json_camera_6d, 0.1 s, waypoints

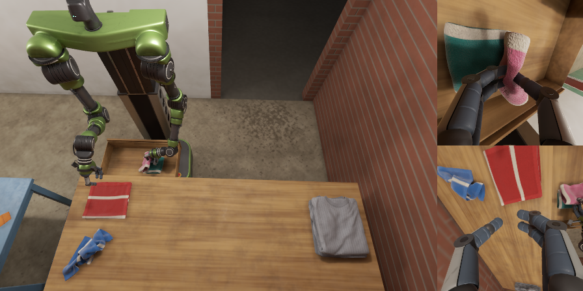R -650 184 1232, 0 64 77, 18 -76 63, 24, tips 0 -21 145, 12 20 146, -12 20 147. L -504 104 1691, -57 39 72, -82 -28 -50, 3, tips 0 11 145, 12 -9 145, -12 -9 145. Base. Camera 2293, 0 -46 -89
{"right": {"position": [-0.650, 0.184, 1.232], "rotation": [-0.983, -0.139, 0.116, 0.181, -0.759, 0.626], "gripper": 0.024, "thumb": [0.000, -0.021, 0.145], "index": [0.012, 0.020, 0.146], "middle": [-0.012, 0.020, 0.147]}, "left": {"position": [-0.504, 0.104, 1.691], "rotation": [-0.006, 0.875, -0.484, -0.820, -0.282, -0.499], "gripper": 0.003, "thumb": [0.000, 0.011, 0.145], "index": [0.012, -0.009, 0.145], "middle": [-0.012, -0.009, 0.145]}, "base": [0.000, 0.000, 0.000]}

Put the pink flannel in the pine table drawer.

{"right": {"position": [-0.651, 0.184, 1.232], "rotation": [-0.985, -0.136, 0.108, 0.173, -0.761, 0.625], "gripper": 0.024, "thumb": [0.000, -0.021, 0.145], "index": [0.012, 0.020, 0.146], "middle": [-0.012, 0.020, 0.147]}, "left": {"position": [-0.469, 0.117, 1.718], "rotation": [-0.008, 0.878, -0.479, -0.844, -0.263, -0.467], "gripper": 0.000, "thumb": [0.000, -0.015, 0.130], "index": [0.012, 0.010, 0.136], "middle": [-0.012, 0.009, 0.137]}, "base": [0.000, 0.000, 0.000]}
